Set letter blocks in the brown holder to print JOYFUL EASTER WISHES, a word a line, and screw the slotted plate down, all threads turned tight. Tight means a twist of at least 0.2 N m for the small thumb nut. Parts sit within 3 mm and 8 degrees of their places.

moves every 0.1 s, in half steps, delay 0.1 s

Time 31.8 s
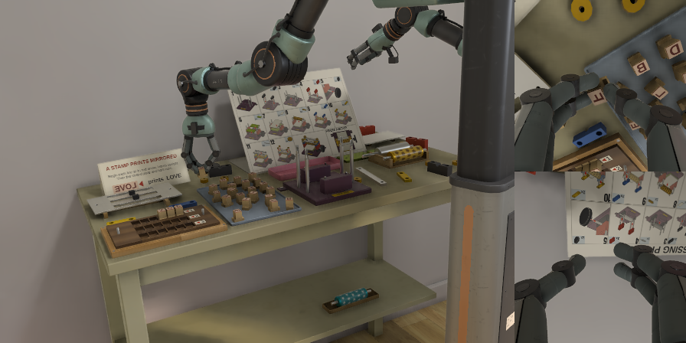C517 R576544662448558563422499437029t500476646i512522647m488522647e656537569 L455598592499600500599501487006t500512644i512492645m488485647e511529536

L462488412498426502500
R500498498 L455496396498412502500
L451500388496404502500
L451498388496402502500
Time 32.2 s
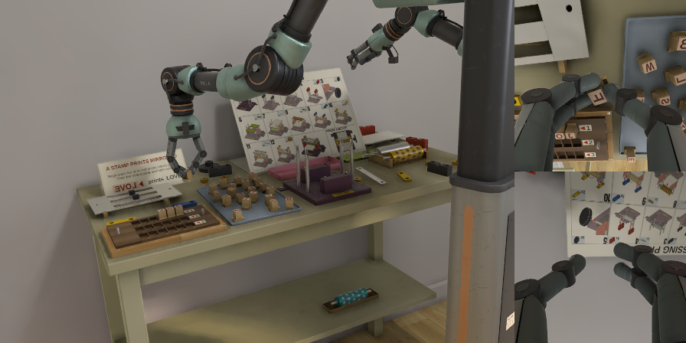C517 R576544662448558563422499437029t500476646i512522647m488522647e656537569 L445597571498600497588503547006t500512644i512492644m488485647e506530520

L453498390496404502500
L453498390496404502500
L455504396494410502500
L460508410496420500500
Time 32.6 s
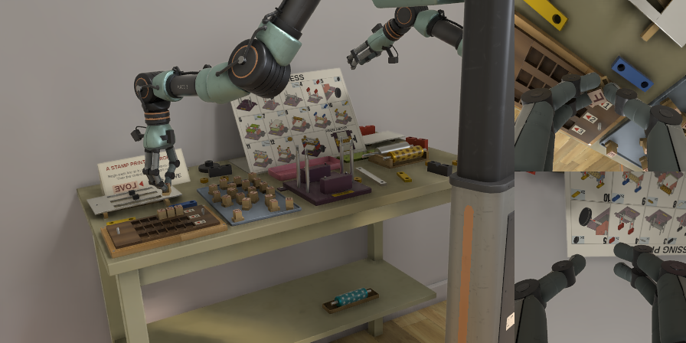C517 R576544662448558563422499437029t500476646i512522647m488522647e656537569 L435597548500600493537507593006t500512644i512492644m488485647e499526506

L473514435498442500500
L484518459498464500500
L495512482498484500500
L500500496498494502500
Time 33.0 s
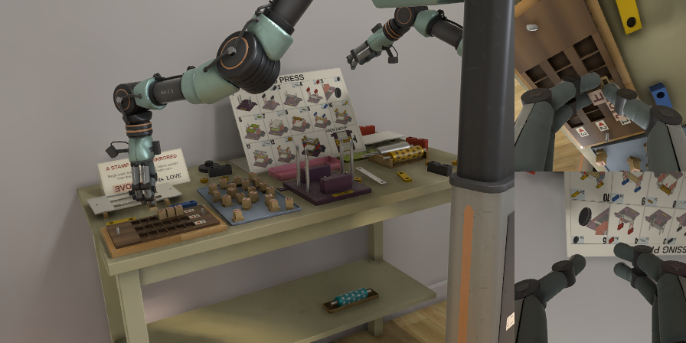C517 R576544662448558563422499437029t500476646i512522647m488522647e656537569 L430601538503600492507508599006t500512644i512492644m488485647e496523504

hold
hold
Lt500495499m500510496
hold
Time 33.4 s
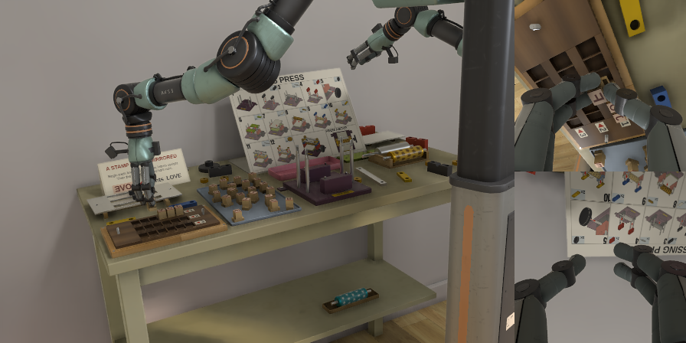C517 R576544662448558563422499437029t500476646i512522647m488522647e656537569 L430601538502600492506508599006t500512645i512492644m488486647e496523504

L502504500500500498500
L502516502500500496500
L502522502500502496500
L502522502
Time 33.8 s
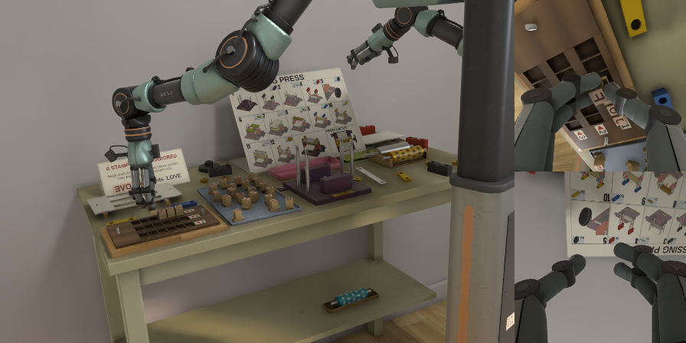C517 R576544662448558563422499437029t500476646i512522647m488522647e656537569 L430604538504600491507508599006t500512645i512492644m488486647e495523507

L502518500
L504516498
L502512500
L502510500t500493498i500501500m500510497
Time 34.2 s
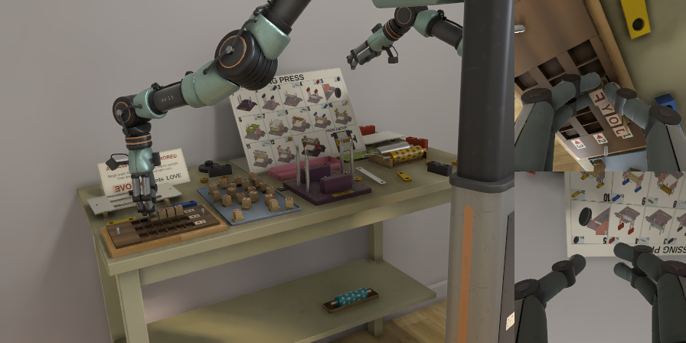C517 R576544662448558563422499437029t500476646i512522647m488522647e656537569 L430608538504600491507508599006t500513646i512492644m488487646e495523510

L504508498
hold
hold
hold
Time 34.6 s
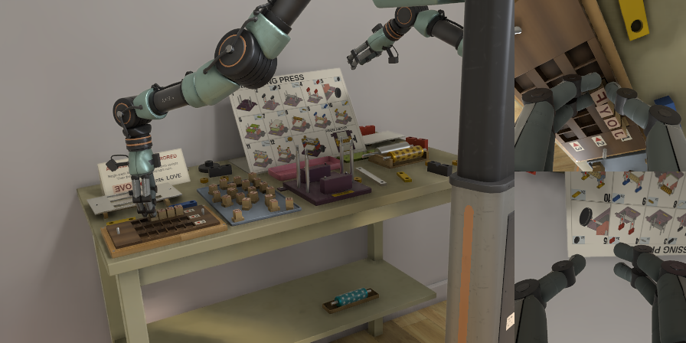C517 R576544662448558563422499437029t500476646i512522647m488522647e656537569 L430608539504600491507508599006t500513646i512493644m488487646e494523511

L504498498
L502488500t500491496m500508498
L502482500
L502480500
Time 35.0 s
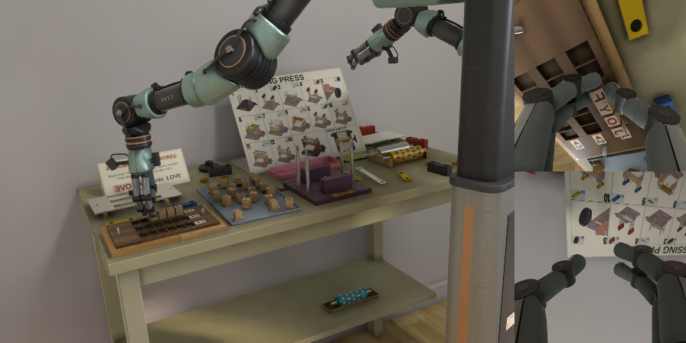C517 R576544662448558563422499437029t500476646i512522647m488522647e656537569 L430607539504600491507508599005t500512645i512493644m488485647e494523509

L504486500
Lt500494498m500511496
hold
hold
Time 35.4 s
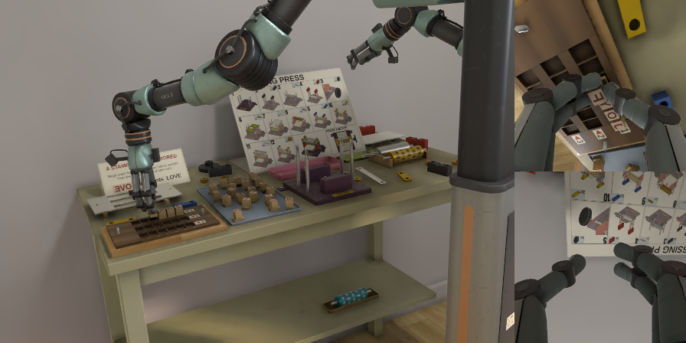C517 R576544662448558563422499437029t500476646i512522647m488522647e656537569 L430605539504600491507508599005t500511645i512493644m488485647e495523508

L502500498504500502500
L504500494510498504500
L504502494512496505500
L504502496
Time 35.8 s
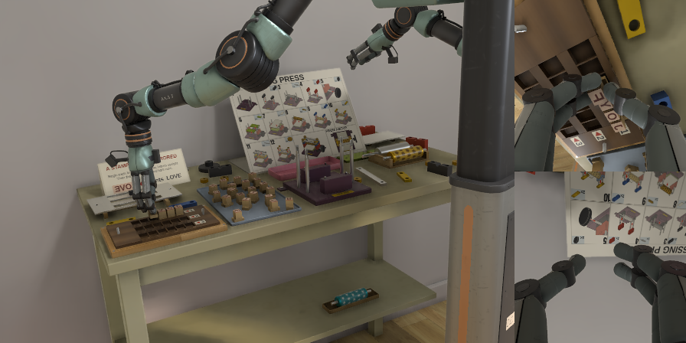C517 R576544662448558563422499437029t500476646i512522647m488522647e656537569 L430606538502600497506503600005t500511645i512493644m488485647e496523504

L504504500
L502506502
L502508502
L502510500
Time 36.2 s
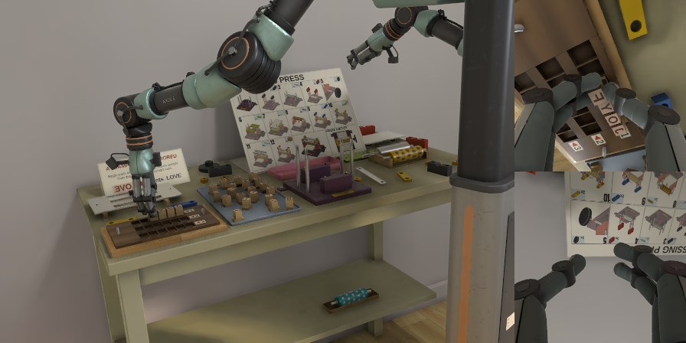C517 R576544662448558563422499437029t500476646i512522647m488522647e656537569 L430608538502600498505502600005t500511645i512493644m488485647e496524505

L502508498
L502504500
hold
hold
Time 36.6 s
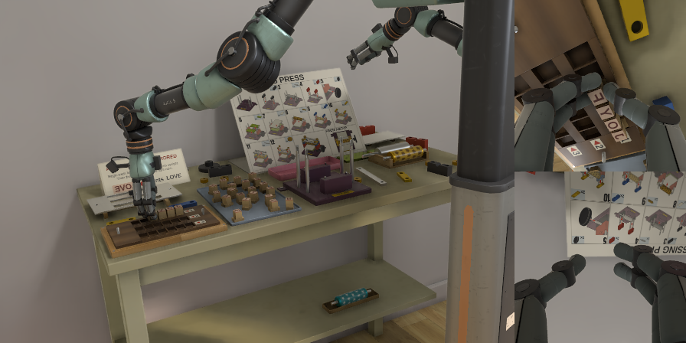C517 R576544662448558563422499437029t500476646i512522647m488522647e656537569 L430609538502600498505502600005t500511645i512493644m488485647e496524506

Lt500495498
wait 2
Lt500497499m500506498
L502496498t500499500m500501500
Lt500501500i500499500m500499500
L502492498t500503500i500497500m500497500
